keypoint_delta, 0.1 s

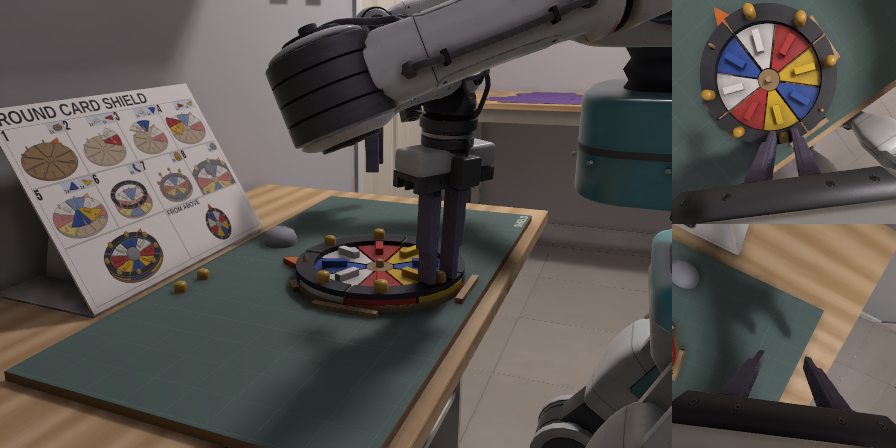R 71 255 1256, 1 100 0, 17 0 99, 71. L 127 306 794, -4 100 4, 81 0 58, 27. Base. Camera 359, -1 29 96, 100 2 0

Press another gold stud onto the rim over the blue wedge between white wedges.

R500500500 L501496500505500502495500495 B500500500
